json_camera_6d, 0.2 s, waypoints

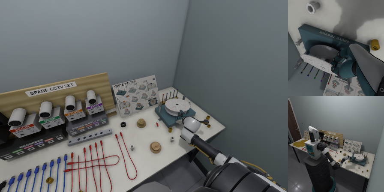R 288 125 820, -3 -62 79, 1 79 62, 0, tips 15 40 124, 23 52 125, 6 53 125, -10 43 56, -22 42 51. Base. Camera 738, 0 -78 -62
{"arm": {"position": [0.288, 0.125, 0.820], "rotation": [0.999, -0.025, 0.022, 0.006, 0.786, 0.618], "gripper": 0.000, "thumb": [0.015, 0.040, 0.124], "index": [0.023, 0.052, 0.125], "middle": [0.006, 0.053, 0.125], "ring": [-0.010, 0.043, 0.056], "little": [-0.022, 0.042, 0.051]}, "base": [0.000, 0.000, 0.000]}

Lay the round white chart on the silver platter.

{"arm": {"position": [0.282, 0.138, 0.833], "rotation": [0.999, 0.003, 0.046, -0.033, 0.753, 0.658], "gripper": 0.000, "thumb": [0.016, 0.053, 0.119], "index": [0.022, 0.046, 0.123], "middle": [0.006, 0.047, 0.123], "ring": [-0.010, 0.043, 0.056], "little": [-0.022, 0.042, 0.051]}, "base": [0.000, 0.000, 0.000]}
